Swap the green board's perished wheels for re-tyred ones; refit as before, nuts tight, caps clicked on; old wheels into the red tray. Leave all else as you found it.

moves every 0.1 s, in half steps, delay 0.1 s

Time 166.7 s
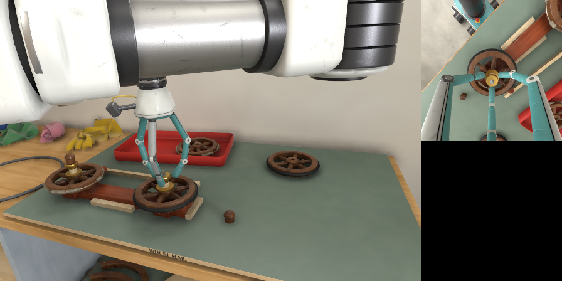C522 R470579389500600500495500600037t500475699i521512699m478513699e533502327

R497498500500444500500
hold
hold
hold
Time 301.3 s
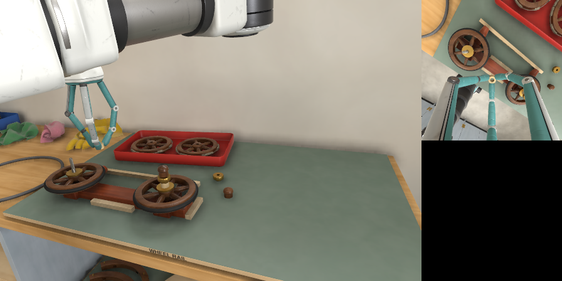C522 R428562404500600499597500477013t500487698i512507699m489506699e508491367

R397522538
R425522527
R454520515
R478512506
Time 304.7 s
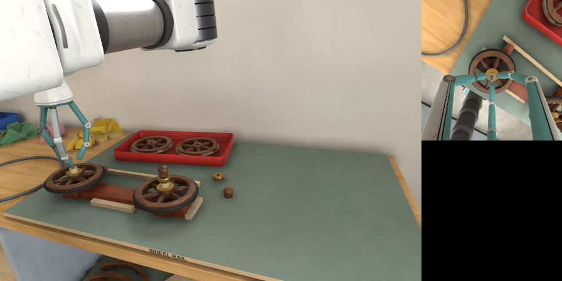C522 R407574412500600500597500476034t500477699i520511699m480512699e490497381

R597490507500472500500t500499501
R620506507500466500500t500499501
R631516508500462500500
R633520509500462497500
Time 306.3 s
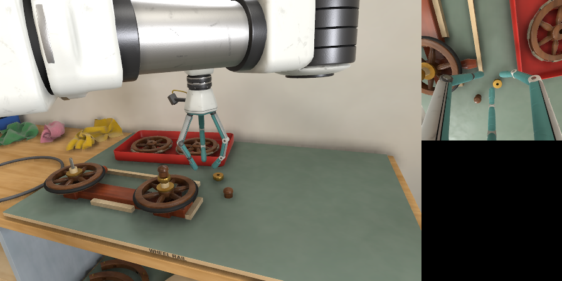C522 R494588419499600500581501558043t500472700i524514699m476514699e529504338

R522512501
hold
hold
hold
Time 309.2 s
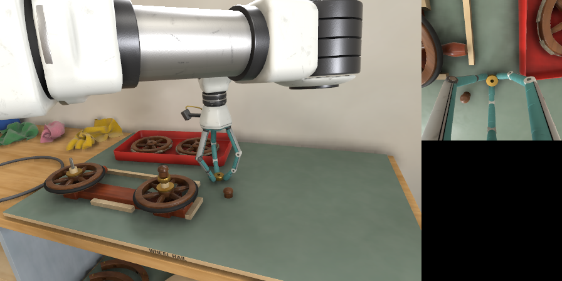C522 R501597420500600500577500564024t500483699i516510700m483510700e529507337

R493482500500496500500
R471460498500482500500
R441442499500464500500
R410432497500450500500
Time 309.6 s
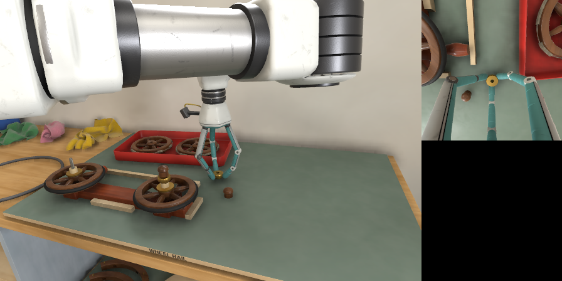C522 R499595419500600500575500567024t500483699i516510700m484510699e529506337

R386438495498444499500
R375444494498440499500
R369452495500438500500
R368454494500438500500
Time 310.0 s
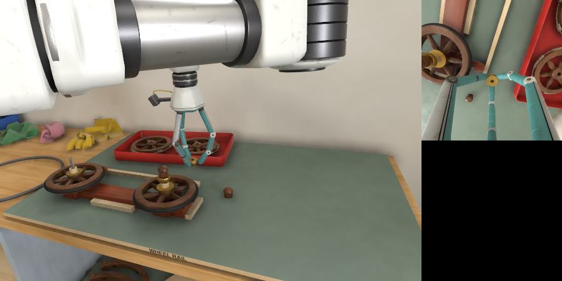C522 R481584419500600500548500588024t500483699i516510700m484510699e526502343

R368458494500438500500e463482560
R366462492499440502500e454480565
R368464494499440502500
R365464494500440500500
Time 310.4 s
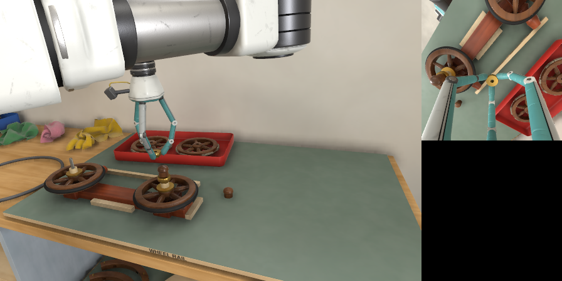C522 R457576418500600500511500599024t500483699i516510700m484510699e519499355

R365468494500438500500
R365470494500438500500
R366474495499440502500
R373478493499444502500
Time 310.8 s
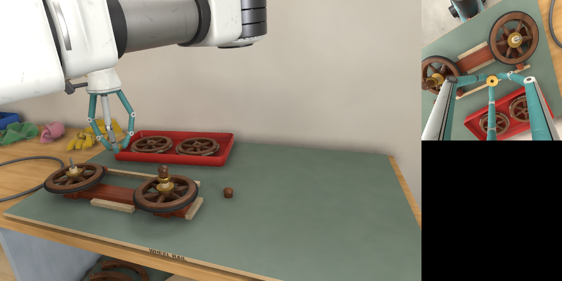C522 R432570417500600500472500596024t500483699i516510700m484510699e506496369

R388484494502450501500
R414492495502462501500
R444500495502474501500
R470502497500486500500
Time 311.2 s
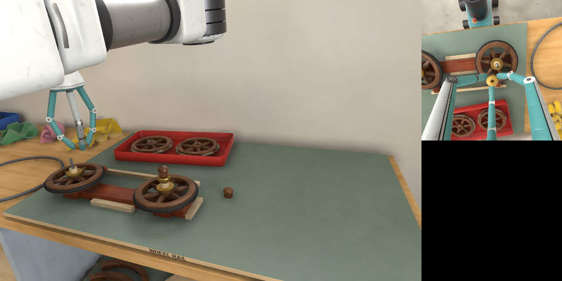C522 R412568416500600500443500582024t500483699i516510700m484510699e492495379

hold
hold
hold
hold
hold
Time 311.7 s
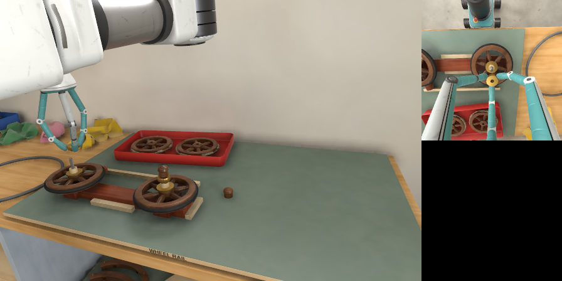C522 R408568416500600500438500578024t500483699i516510700m484510699e490495381

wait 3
R496498489
R491500478
R489508474e504500498
R491516478e504504498
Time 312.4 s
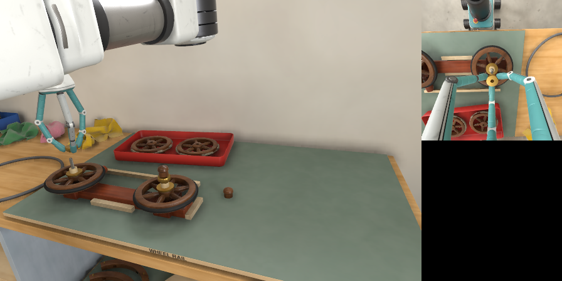C522 R408568414500600500438500578024t500483699i516510700m484510699e490495380

R494522488e500510500
R495524494e503516500
R497526498e503516500
R497526498
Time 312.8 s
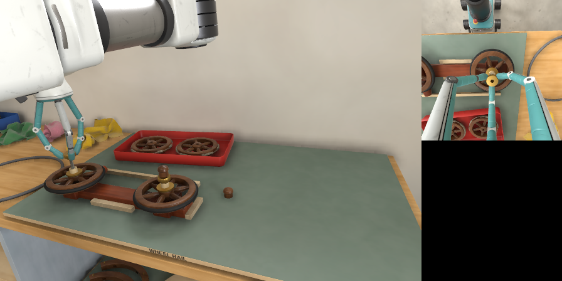C522 R407573412500600500438500578024t500483699i516510700m484510699e490497381

R497524498
R497520498500502500500
R497512500500510500500
R497504500500526500500
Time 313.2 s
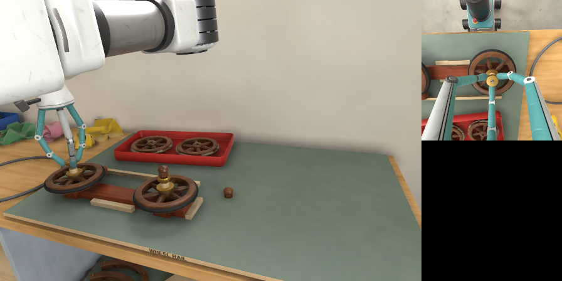C522 R407577412500600500438500579024t500483699i516510700m484510699e490499381

R498500499500550500500
R497498498500572500500t500513496i482489493m517488493
R497498498500598500500
R498498499500616500500
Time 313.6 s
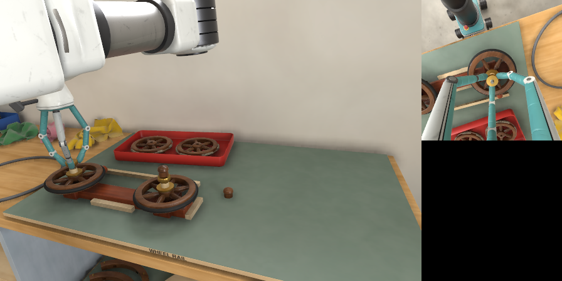C522 R407578412500600500469500595024t500483699i517509700m484510699e490500381

R498498499500626500500
R498498499500630500500
R498498499500632500500
R498498499500632500500e501494498
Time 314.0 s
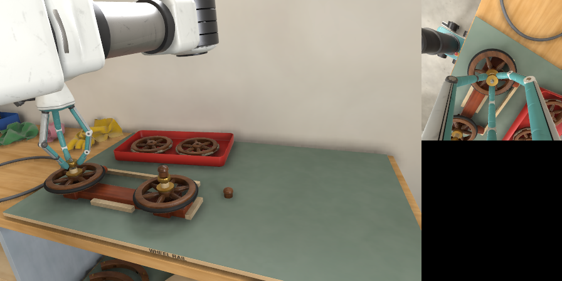C522 R407578412499600500546500589024t500483699i517509700m485510699e490500381

R498498499500632500500i481491493m515488494
R498498499498632499500
R498500499498632499500
R500500497498632499500
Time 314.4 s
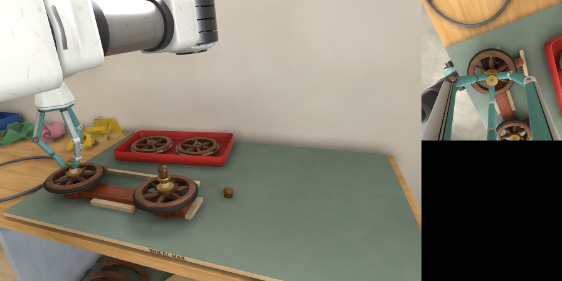C522 R407578412500600500597500526024t500482699i517509700m484509699e490499381

R500498497501632498500
R500498497501632498500
R500498497500630500500
R500500497500630500500e504496498
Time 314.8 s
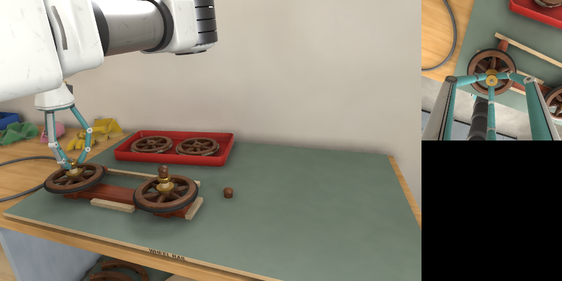C522 R407578412500600500584500445024t500482699i516509699m484508699e490499381

R500500497500632500500
R500498497498632499500
R498498496498632499500i483491494m517491494
R498498496498632499500
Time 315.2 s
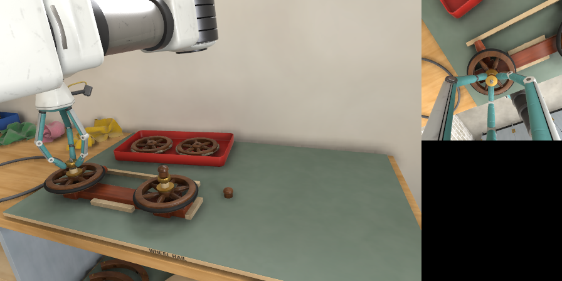C522 R407578412500600500516500401024t500482699i515509699m483508699e490499381

R498500496500632500500
R498500496500632500500
R498498499500630500500e504494498
R498498499500630500500i484490494m518491493
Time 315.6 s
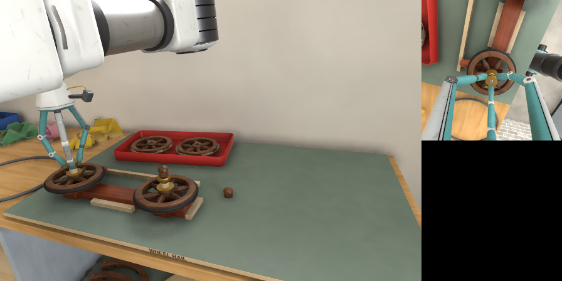C522 R407578412500600500437500422024t500482699i515509699m483508699e490499381

R497498498498632499500
R497500498500628500500
R497500498500612500500
R497498498500590500500
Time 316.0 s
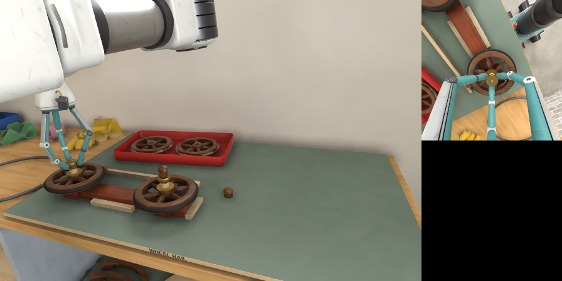C522 R407578412500600500400500492024t500482699i516509699m484509699e490498381

R498498499500556500500
Rm517488493
hold
hold
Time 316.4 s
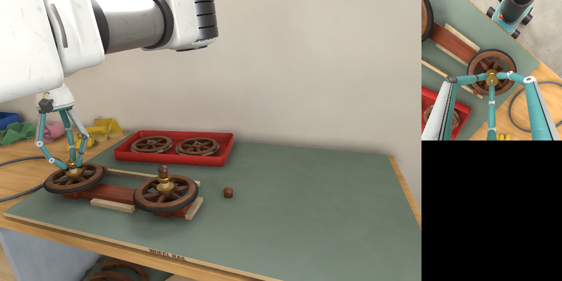C522 R407578412500600500403500524024t500483699i516509699m484509699e490498381

hold
R497500498500494500500t500507498i491495497m509494497
R497500498500484500500t500501500i500500501m500500501
R498498499500460500500t500499500i501500500m499501500
R498498499500432500500t500498500i502500500m499501500
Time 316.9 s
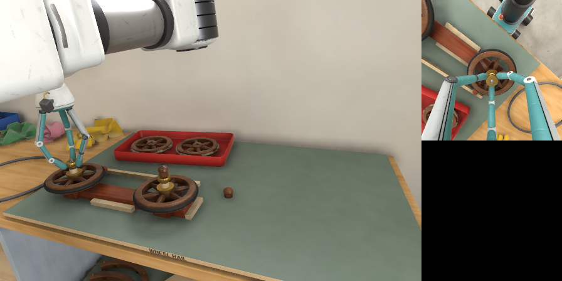C522 R407578412500600500402500521025t500482699i516510700m483509700e490498381

R496500499500402500500t500498500i502500499m499501499
R496500499500380500500t500497500i502501500m499501500
R496498499500366500500t500495500i504502500m496503500
R498498499501362498500i503502500m497502500e497496500
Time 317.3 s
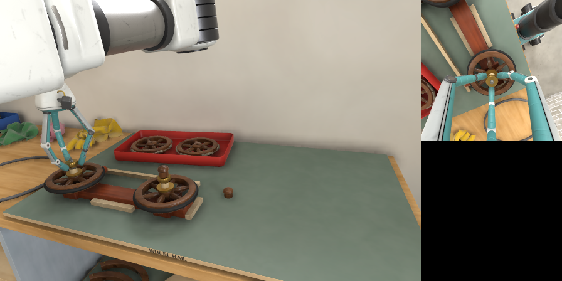C522 R407578412499600500406499466030t500479699i519511700m481510699e490499381

R498498499501362498500
R498498499501362498500
R496498499500362500500
R497498500500362500500
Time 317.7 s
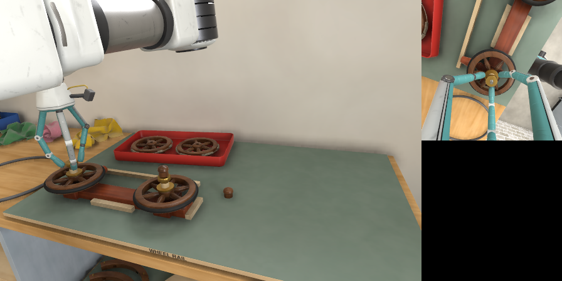C522 R407578412500600500466500406037t500475699i522512700m478512699e490498381

R497498500500362500500
R498498499500362500500
R497498498500362500500
R497498498500362500500
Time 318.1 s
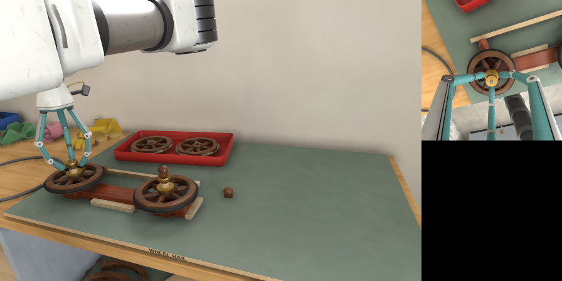C522 R407578412500600500550500414037t500475699i522512700m478512699e489499381

R498498499500362500500
R497498500500362500500
R497500500500362500500
R496500499500362500500e507496498
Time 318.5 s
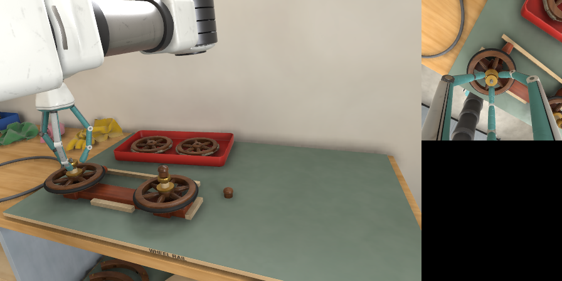C522 R407578412500600500599500483037t500475699i522513700m478512699e489499381

R497498498500362500500
R498498499500362500500
R498498499500362500500
R498498499500362500500
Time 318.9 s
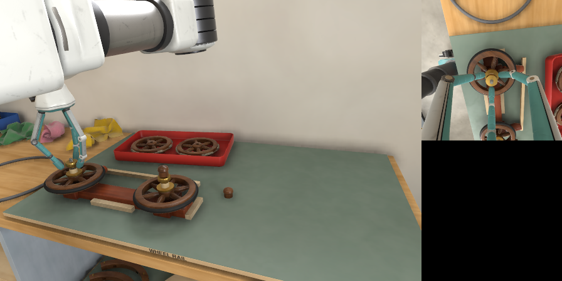C522 R407578412500600500576500565037t500475699i522513700m478512699e489499381

R498498499500360500500
R497498500500360500500
R496498499500362500500
R496498499500366500500
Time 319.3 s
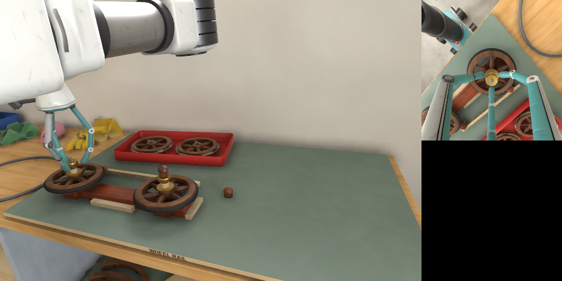C522 R407578412500600500498500600037t500475699i522513700m478512699e490500381

R497498498500384500500
R498498499500408500500
R498498499500444500500e501496498
hold
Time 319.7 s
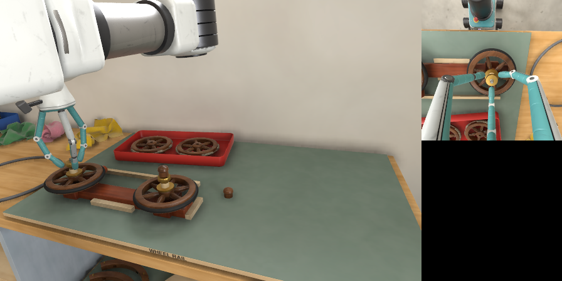C522 R407578412500600500430500572037t500475699i522512700m478512699e490500381

R496498499
hold
hold
R498498499500504500500t500503500i497499500m503499500
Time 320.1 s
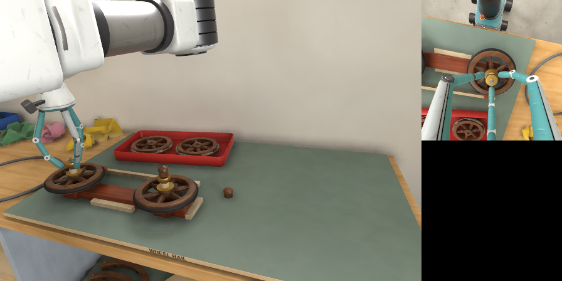C522 R407578412500600500423500563037t500475699i522512700m478512699e490500381

R498498499500510500500t500505500i495497500m504498500
R498498499500518500500t500505500m504498500
R497500498500528500500t500505500i496497500m504498500
R497500498500550500500t500501500i499500500m504498500
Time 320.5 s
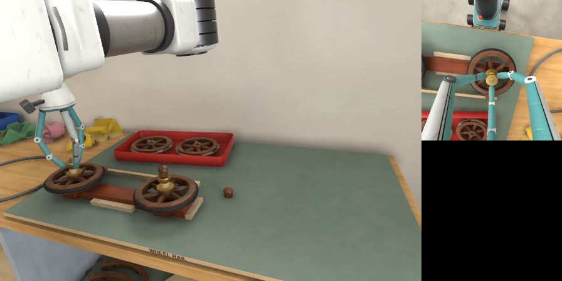C522 R407578412499600500428500569029t500480700i518510700m482510699e490500381

R497498500500574500500t500501499i497499499m501499499
R497498500500600500500t500507498i491496497m507495498
R497498500500618500500t500511497i486493495m510493496
R497498498500630500500t500511497
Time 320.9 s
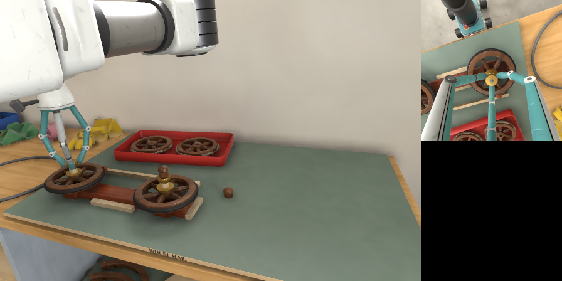C522 R407578412499600500470500595026t500480699i517509699m484509699e490500381

R496498499500634500500
R496498499500634500500e500494500
R497498500500634500500t500511497i486492496m512492496
R497498500500636500500i488493496m511493496
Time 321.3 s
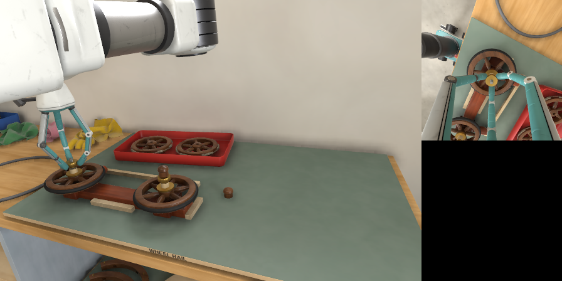C522 R407578412500600500551500586025t500481699i516509699m484509699e490500381

R498498499500636500500t500510497i490493496
R498498499500636500500m511494496
R497498500500634500500
R497498500500634500500
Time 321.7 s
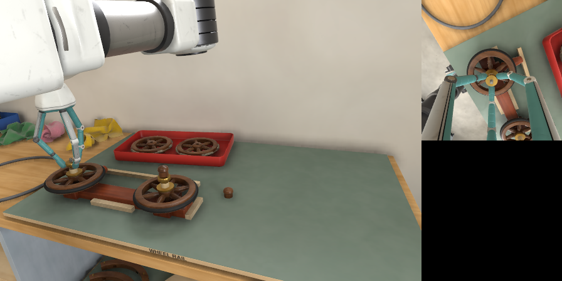C522 R407578412500600500598500517025t500481699i516509699m484509699e490499381

R497498500500634500500t500511497i488492496m512492496e500494500
R497498500500636500500t500512496i486491495m514491495
R497498500498636499500t500514496i484490494m516489494
R497498500500636500500
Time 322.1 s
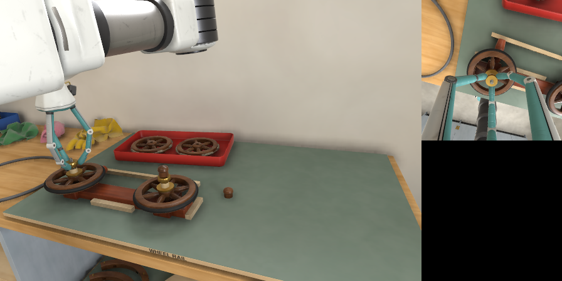C522 R407578412500600500578500437024t500482699i516509699m484510699e490499381

R497498500500634500500t500513496i484489494
R498498499500634500500
R498498499500636500500
R497498500498636499500t500510497i487490495m514491495
